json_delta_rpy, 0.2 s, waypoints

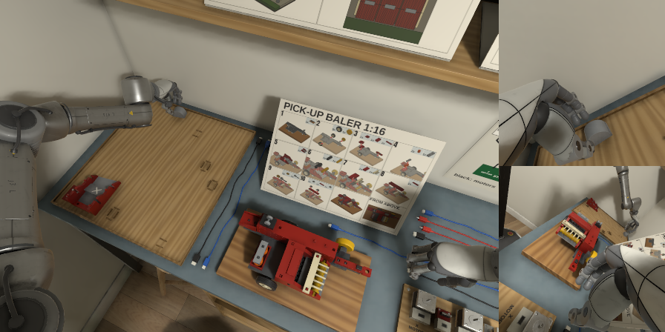R 633 -249 148, 0 1 -100, -23 97 1, 40, tips 14 23 134, 25 79 135, 6 79 135, -11 79 131. L 709 667 60, 11 5 -99, -91 -39 -12, 35, tips 14 -25 134, 26 -76 136, 7 -76 135, -11 -43 71. Base. Camera 274 -42 852, 42 35 -84, 61 -79 -2

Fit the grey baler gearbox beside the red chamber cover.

{"right": {"position": {"x": 0.3, "y": 0.0, "z": -0.2}, "thumb": {"thumb_x": 0.1, "thumb_y": -0.1, "thumb_z": -0.6}, "index": {"index_x": -0.1, "index_y": 0.1, "index_z": -0.6}, "middle": {"middle_x": 0.0, "middle_y": 0.5, "middle_z": 0.0}, "ring": {"ring_x": 0.0, "ring_y": 0.1, "ring_z": 0.0}}, "left": {"position": {"x": 7.3, "y": -3.6, "z": -19.7}, "rotation": {"roll": 0.4, "pitch": -0.5, "yaw": 0.0}, "thumb": {"thumb_x": -0.2, "thumb_y": -0.1, "thumb_z": 0.0}, "index": {"index_x": 0.0, "index_y": 0.7, "index_z": -0.1}, "middle": {"middle_x": 0.0, "middle_y": -0.2, "middle_z": 0.0}, "ring": {"ring_x": 0.0, "ring_y": 0.2, "ring_z": 0.2}}}
